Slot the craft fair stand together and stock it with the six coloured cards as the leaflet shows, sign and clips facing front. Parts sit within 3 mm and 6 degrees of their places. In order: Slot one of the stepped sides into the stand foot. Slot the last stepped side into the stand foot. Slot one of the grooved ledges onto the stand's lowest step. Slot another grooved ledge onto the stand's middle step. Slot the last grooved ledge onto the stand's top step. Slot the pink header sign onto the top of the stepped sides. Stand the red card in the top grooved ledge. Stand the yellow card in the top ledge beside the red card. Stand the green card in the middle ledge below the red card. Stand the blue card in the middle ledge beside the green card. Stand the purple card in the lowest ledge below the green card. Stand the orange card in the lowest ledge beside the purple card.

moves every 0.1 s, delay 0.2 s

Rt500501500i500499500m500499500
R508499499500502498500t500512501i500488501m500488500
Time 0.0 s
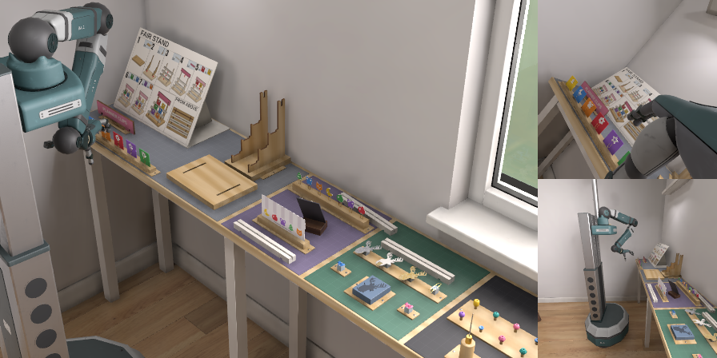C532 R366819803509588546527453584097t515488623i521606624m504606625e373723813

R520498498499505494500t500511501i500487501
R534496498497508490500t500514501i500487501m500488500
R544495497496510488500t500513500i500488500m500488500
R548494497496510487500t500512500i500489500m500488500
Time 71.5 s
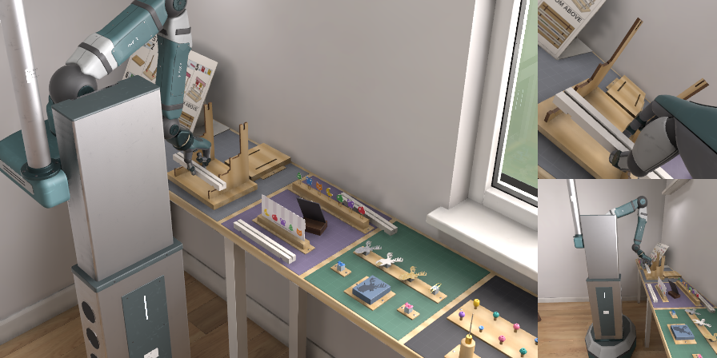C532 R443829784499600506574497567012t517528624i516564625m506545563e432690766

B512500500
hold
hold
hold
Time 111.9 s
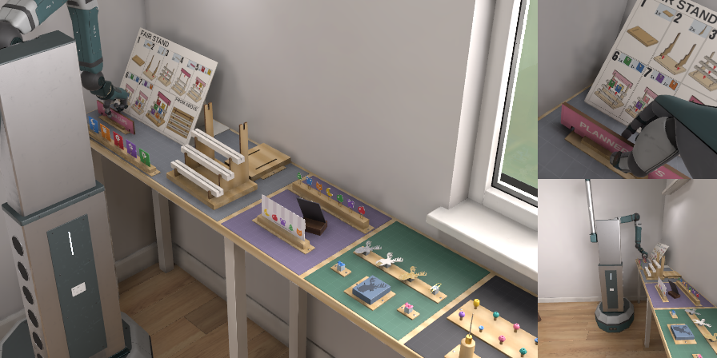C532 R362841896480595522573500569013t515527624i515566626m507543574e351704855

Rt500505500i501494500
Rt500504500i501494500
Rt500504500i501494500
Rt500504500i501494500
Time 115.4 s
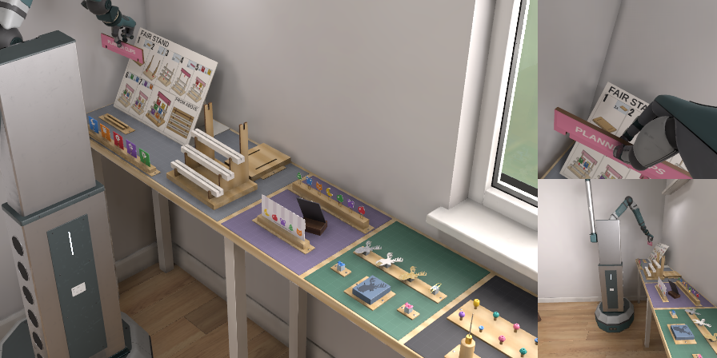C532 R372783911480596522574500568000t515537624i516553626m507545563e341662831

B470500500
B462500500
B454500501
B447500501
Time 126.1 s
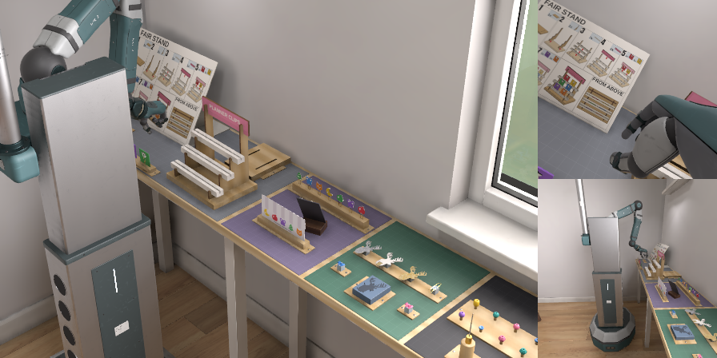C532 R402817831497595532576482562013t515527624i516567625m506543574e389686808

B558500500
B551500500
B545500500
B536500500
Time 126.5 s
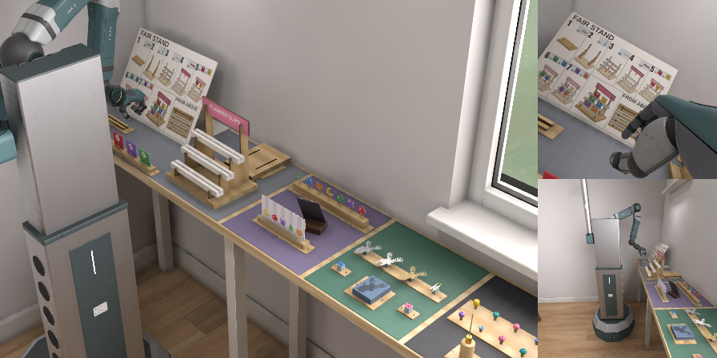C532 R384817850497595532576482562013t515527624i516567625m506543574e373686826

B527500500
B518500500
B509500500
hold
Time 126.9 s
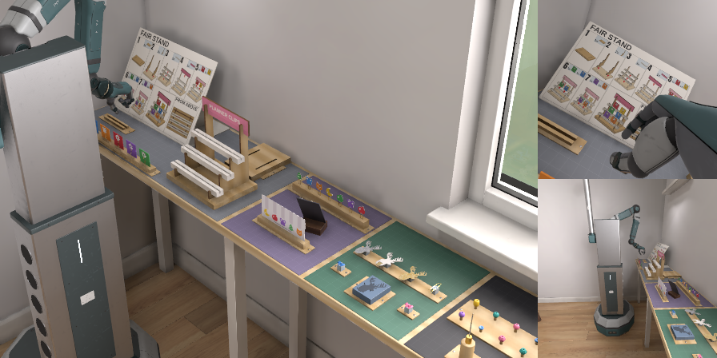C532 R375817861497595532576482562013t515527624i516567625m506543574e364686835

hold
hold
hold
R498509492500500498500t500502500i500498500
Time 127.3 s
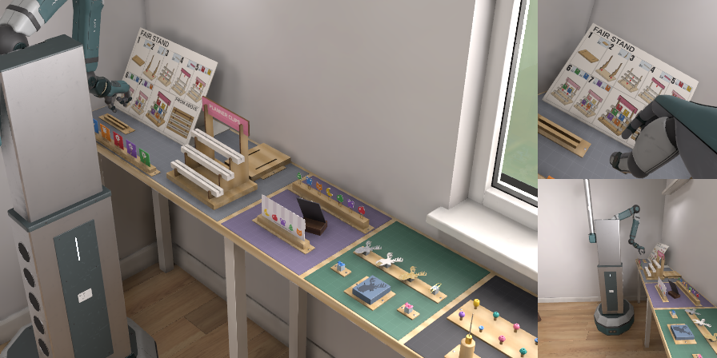C532 R374817861497595532576482562013t515527624i516567625m506543574e364686835

R497518483500500497500t500503499i500497499
R495524477499500496500t501514496i501487496m500501498
R495524477499500496500t500504499i500495499m500501500
R495521480499500496500t501514496i502487496m500500498
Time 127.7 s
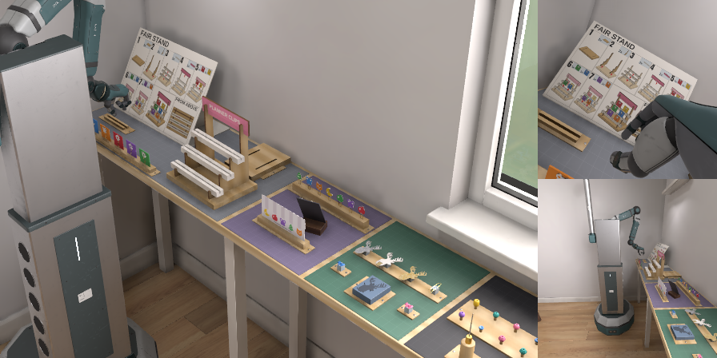C532 R373821858499595532575480562011t515528624i516565625m506543574e366691837

R497516485500500497500t499493502i499507502m500500502
R498509492t500504499i500496499m501500500
Rt499491503i498509503m500500502
hold
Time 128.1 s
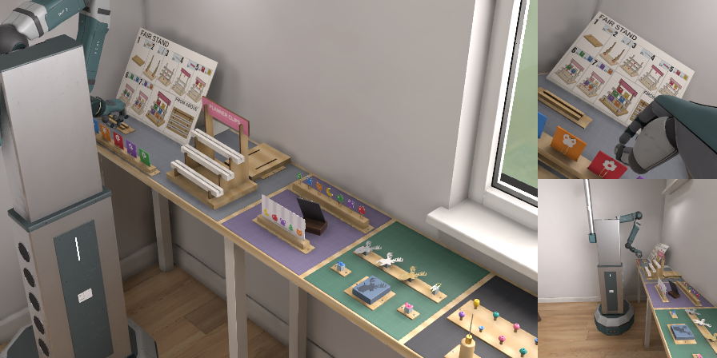C532 R372829850503595531574477563000t516539621i517555622m506543573e371704839

hold
R500507500t500497501
R500514500
R499515500
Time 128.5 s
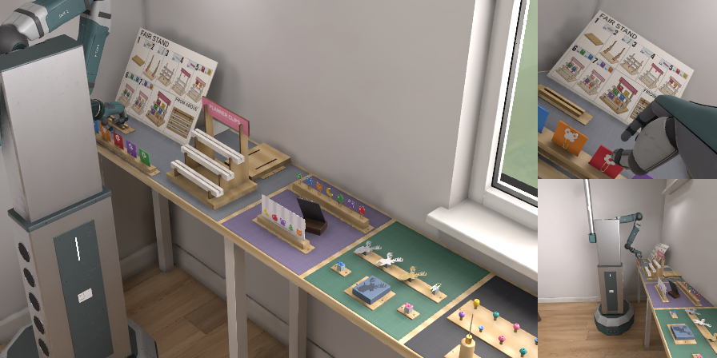C532 R372830849504595532574476563008t515531624i515563625m506543575e371706839

R500512501
R500510500
R500509500
hold
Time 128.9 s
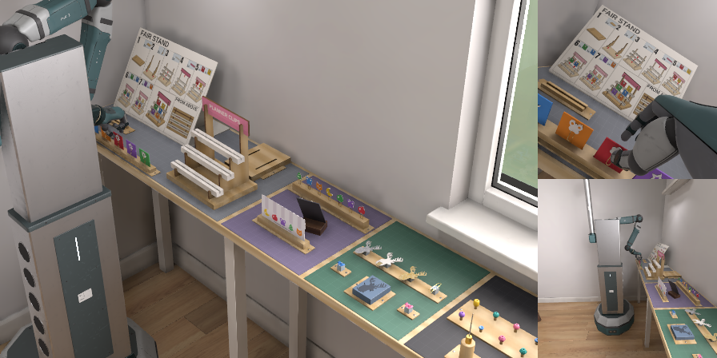C532 R372836850503595532574476563010t515529624i515563625m506544575e372713840

R500502500
hold
hold
Rt500506500i500496500
hold
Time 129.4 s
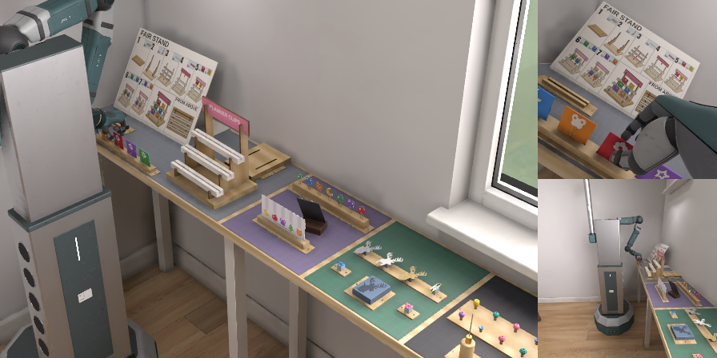C532 R372838850503595532574476563010t515529624i515563625m506544575e372714840

Rt500506500i500496500
Rt500505500i500496500
Rt500505500i500496500
Rt500505500i500495500
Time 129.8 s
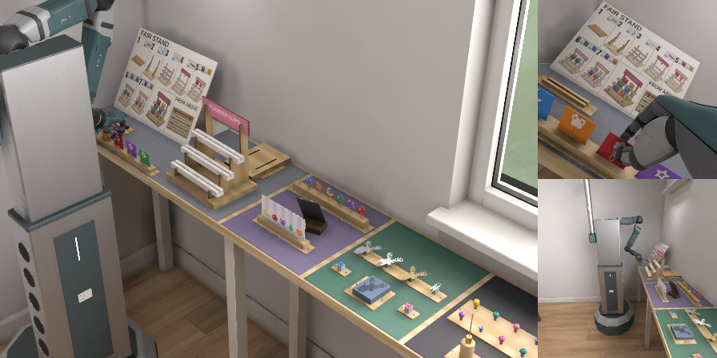C532 R372838850503595532574476563002t515535624i516559625m506543575e372714840

Rt500505500i500495500
Rt500503500
Rt500502499i500498499m500500499
Rm500500498
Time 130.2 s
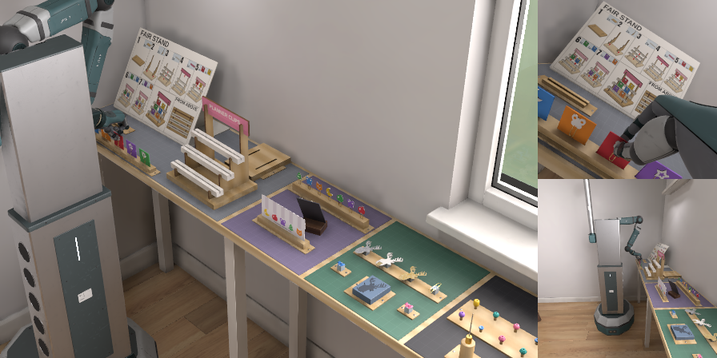C532 R372838850503595532574476563000t515540625i516556626m506543575e372714840

hold
hold
R500499500
R500495500
R500489500
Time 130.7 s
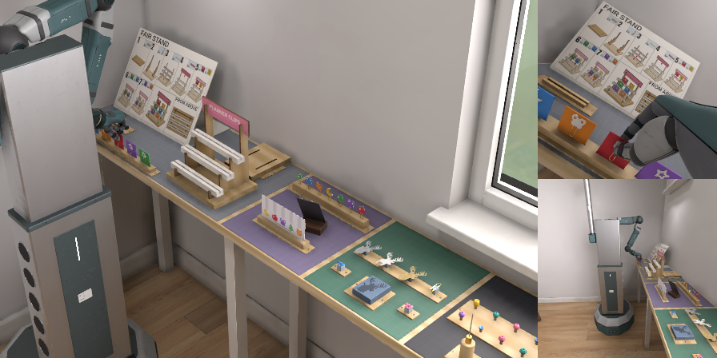C532 R372838850503595532574476563000t515539624i516556626m506544573e372714840

R501482502
R504476504
R511468513501501500500
R518463521502501500500
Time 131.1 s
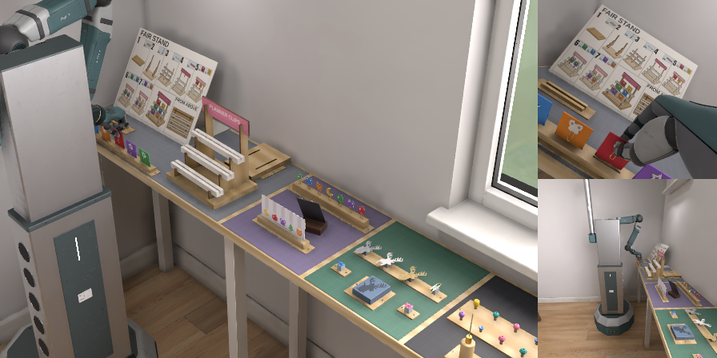C532 R372834850503595532574476563000t515539624i516555625m506543573e372710840

R522459526502502500500
R524457527502502500500
R523458526502502500500
R521462524502501499500
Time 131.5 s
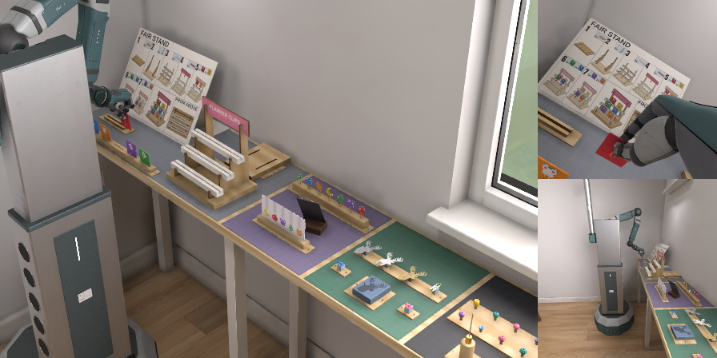C532 R378819857504594534575475561000t515539624i516555625m506543573e369692835

R517468520502501499500
R513476515502501500500
R507487508
hold
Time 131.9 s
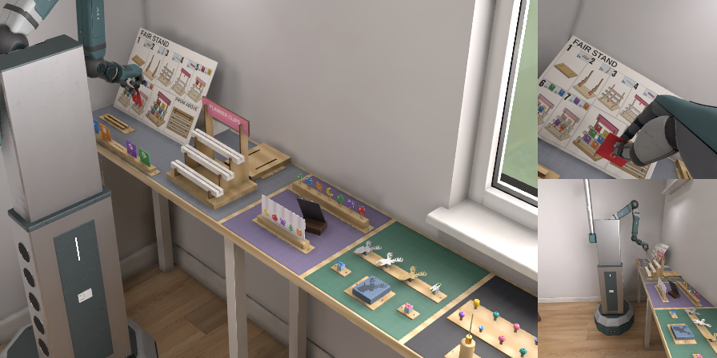C532 R387804867505593536576473559000t515539624i516555625m506543573e363675827

hold
hold
B497500500
B489500500
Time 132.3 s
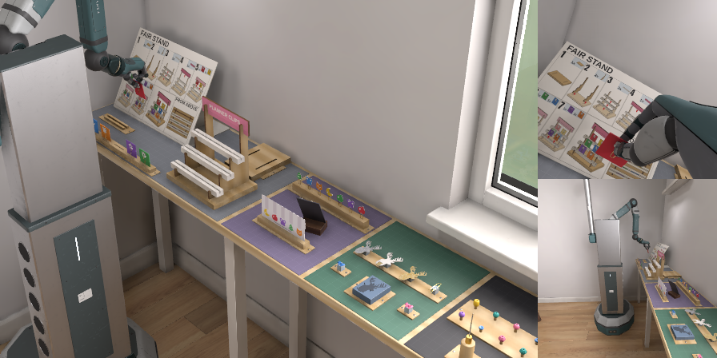C532 R388800870505593537576473558000t515540624i516555625m506543573e362672825

B478500500
B466500500
B455500500
B445500500
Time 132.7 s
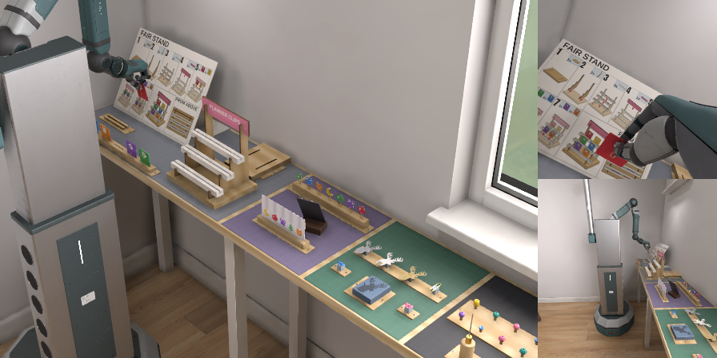C532 R392801865505593537576473558000t515539624i516555625m506543573e365672822

B438500500
B434500500
B431500500
B430500500
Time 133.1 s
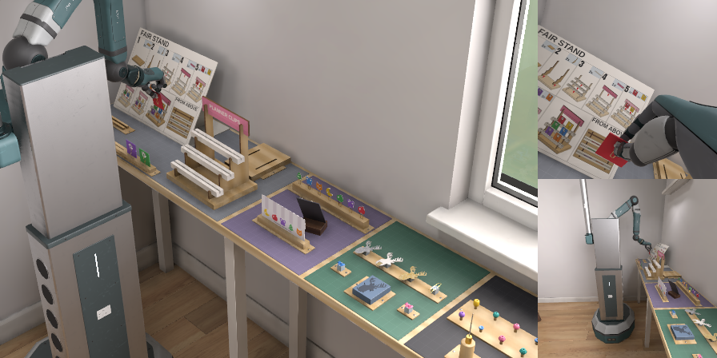C532 R410800846505593537576473558000t515540624i516555625m506543573e384672802

B432500500
B436500499
B443500499
B452500500
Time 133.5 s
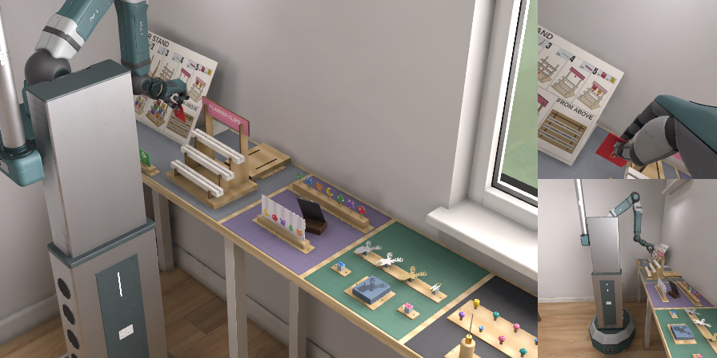C532 R427800827505593537576473558000t515540624i516555625m506543573e399672786

B462500500
B473500500
B485500500
hold
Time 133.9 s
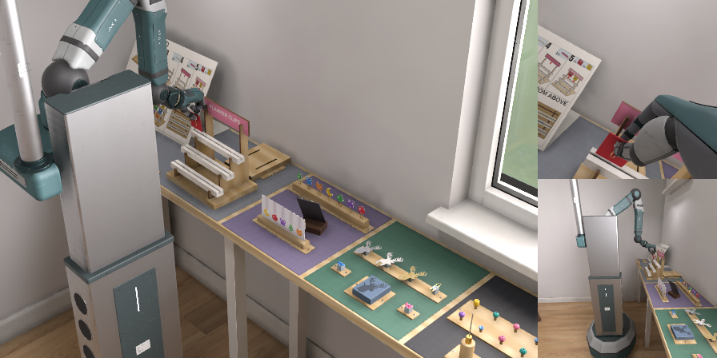C532 R440800813505593537577473558000t515540624i516555625m506543573e413672771

hold
hold
hold
hold
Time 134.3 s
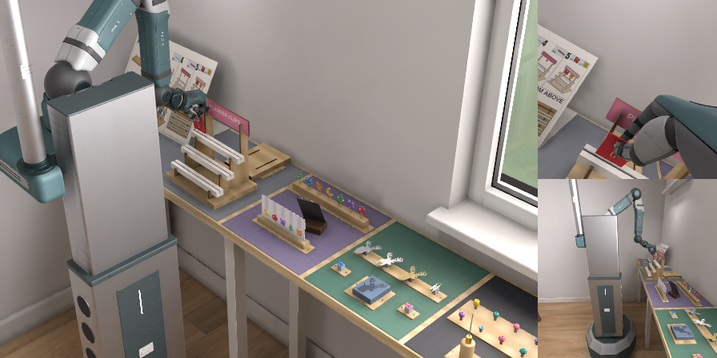C532 R441801812505593537576473558000t515540624i516555625m506543573e415672768

R508506497499501500500
R514511494499503499500
R516512493499503499500
R513509494499502499500
